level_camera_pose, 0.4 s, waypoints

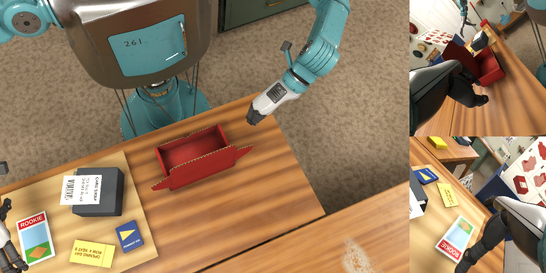R -452 817 70, 0 100 0, 41 0 -91, 96, tips 15 -36 107, 21 130 107, 4 130 108. L 140 799 369, -7 100 -5, 80 9 59, 18, tips 15 -24 124, 15 -70 125, 6 -44 74. Base. Camera 930, -1 93 37, 100 1 0
R387704267500600500541500409096t500500500i500500500m500500500 L535700342493600495580509559018t500500500i500500500m500500500 B500500500

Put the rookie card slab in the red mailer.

R386704267500600500540500408096 B499501500
